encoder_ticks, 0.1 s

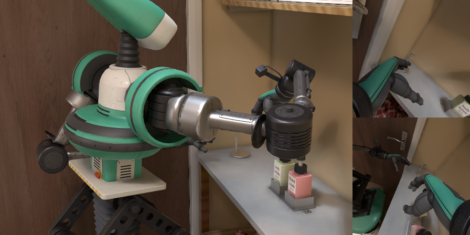R joints 87 67 -72 114 120 -72 -17, 392 -144 238, -29 12 -95, 38 92 0, 50, tips 14 14 124, 24 79 126, 7 79 126, -10 40 66, -22 39 59. L joints -38 6 -6 139 5 -14 68, 394 127 107, 66 -69 -30, -75 -65 -14, 96, tips 15 12 123, 21 -106 124, 4 -106 125, -13 -107 122, -28 -104 102. Torso joints 268. Base. Camera -474 -1121 652, 49 83 -28, 86 -51 -3
3039,2813,1234,3341,3412,1230,1851,50,14,14,124,24,79,126,7,79,126,-10,40,66,-22,39,59,1620,2112,1978,3628,2100,1888,2823,96,15,12,123,21,-106,124,4,-106,125,-13,-107,122,-28,-104,102,268,0,0,2048

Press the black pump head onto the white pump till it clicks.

done
